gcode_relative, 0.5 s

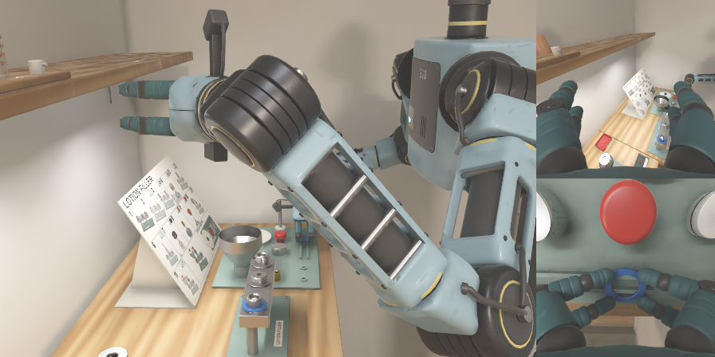R 326 -443 8, 0 0 -100, 4 -100 0, 23, tips 19 -19 108, 19 20 109, -19 20 109, -19 -19 109. L 461 309 533, 48 -87 -10, -88 -48 -9, 112, tips 19 66 131, 19 -66 131, -19 -66 131, -19 66 131. Base. Camera 323 864 619, 8 -95 -30, -100 -7 -3

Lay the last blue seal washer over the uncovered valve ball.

T1 G91 G1 X4.3 Y15.3 Z55.0 A-0.1 B0.1 C10.6 S8.2
T1 M100 (thumb) 0.0 1.1 -1.2
T1 M100 (index) 0.0 -1.0 -0.5
